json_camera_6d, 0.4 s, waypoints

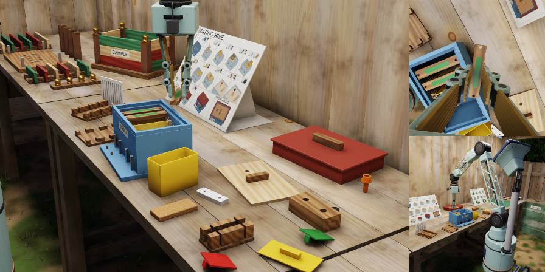R -76 -137 1579, 1 93 37, 99 4 -11, 23. Base. Camera 634, 0 -93 -37
{"arm": {"position": [-0.076, -0.137, 1.579], "rotation": [0.120, -0.367, 0.922, 0.993, 0.037, -0.115], "gripper": 0.023}, "base": [0.000, 0.000, 0.000]}

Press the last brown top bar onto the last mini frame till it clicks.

{"arm": {"position": [-0.109, -0.126, 1.551], "rotation": [0.534, -0.310, 0.787, 0.846, 0.191, -0.498], "gripper": 0.013}, "base": [0.000, 0.000, 0.000]}
